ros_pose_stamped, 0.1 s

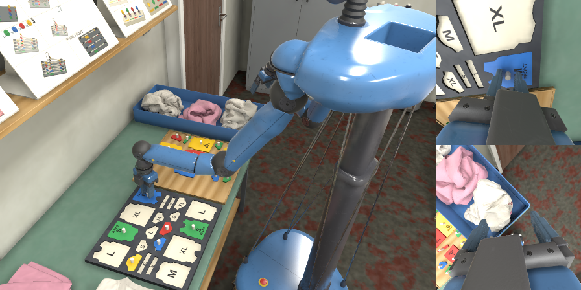R 517 -308 227, 41 -9 -91, -21 -98 0, 94. L 526 448 36, -1 1 -100, 100 5 -1, 28. Base. Camera -355 1058 1105, 51 -60 -62, -75 -66 2
right_pose: {position: {x: 0.5172, y: -0.3082, z: 0.2272}, orientation: {x: 0.971, y: -0.102, z: 0.215, w: 0.022}}
right_gripper: {position: 0.0940}
left_pose: {position: {x: 0.5256, y: 0.4482, z: 0.0365}, orientation: {x: -0.690, y: -0.724, z: 0.000, w: 0.004}}
left_gripper: {position: 0.0280}
base: {forward: 0.0000, left: 0.0000, turn_left: 0.000}

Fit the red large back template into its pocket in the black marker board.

left_pose: {position: {x: 0.5258, y: 0.4482, z: 0.0471}, orientation: {x: -0.691, y: -0.723, z: -0.001, w: 0.004}}
